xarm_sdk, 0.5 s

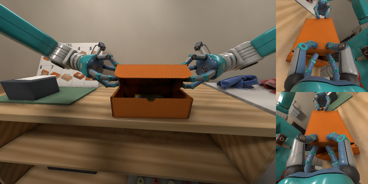R 468 -103 112, -24 93 -27, 17 -23 -96, 35, tips 0 -24 123, 24 0 123, 0 24 123, -24 0 123. L 461 97 112, -16 -95 -28, -16 -25 96, 34, tips 0 24 123, 23 0 123, 0 -24 123, -24 0 123. Base. Camera 171 8 162, 94 8 -33, 9 -100 0
right.set_servo_cartesian([467.8, -102.6, 111.8, -105.6, -5.7, 16.1])
right.set_gripper_position(235)
right.move_thumb(0.0, -24.2, 123.4)
right.move_index(24.1, 0.0, 123.3)
right.move_middle(0.0, 24.0, 122.7)
right.move_ring(-23.8, 0.0, 122.8)
left.set_servo_cartesian([461.0, 97.5, 111.7, 106.1, -6.3, -11.6])
left.set_gripper_position(230)
left.move_thumb(0.0, 23.7, 122.9)
left.move_index(23.5, 0.0, 123.2)
left.move_middle(0.0, -23.9, 123.2)
left.move_ring(-23.6, 0.0, 122.7)
base.move(0.0, 0.0, 0.0)

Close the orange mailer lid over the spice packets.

right.set_servo_cartesian([462.9, -101.7, 106.4, -107.1, -10.6, 16.3])
right.set_gripper_position(214)
right.move_thumb(0.0, -21.9, 122.9)
right.move_index(24.6, 0.0, 122.7)
right.move_middle(0.0, 23.9, 123.3)
right.move_ring(-24.3, 0.0, 122.9)
left.set_servo_cartesian([456.1, 96.1, 105.5, 107.5, -11.5, -11.8])
left.set_gripper_position(236)
left.move_thumb(0.0, 23.9, 123.3)
left.move_index(24.2, 0.0, 123.5)
left.move_middle(0.0, -24.8, 123.9)
left.move_ring(-23.7, 0.0, 122.7)
